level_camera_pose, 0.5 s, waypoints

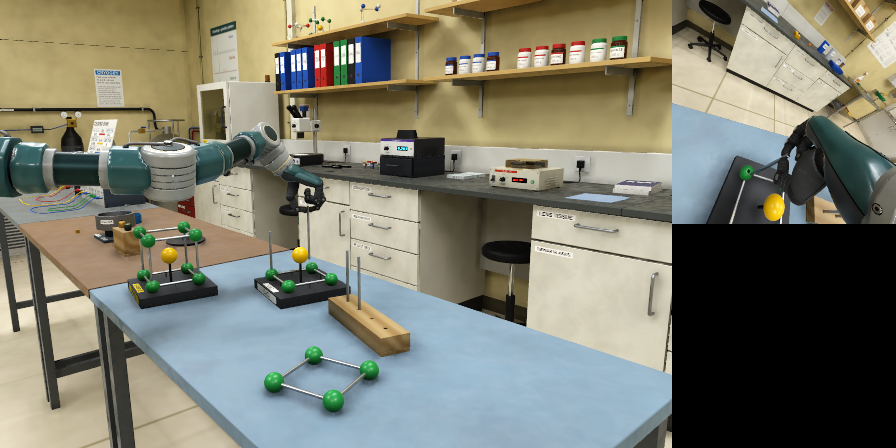R -72 240 1314, 7 100 3, 95 -7 29, 0, tips 18 37 105, 19 53 107, 7 45 63, -10 42 56, -22 42 51. Base. Camera 421, 0 20 98, 100 2 0
R482560579507600503595493529000t500500500i500500500m500500500r500500500l500500500 B500500500

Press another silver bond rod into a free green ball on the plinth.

R483561580t501504498i501497498l501500500
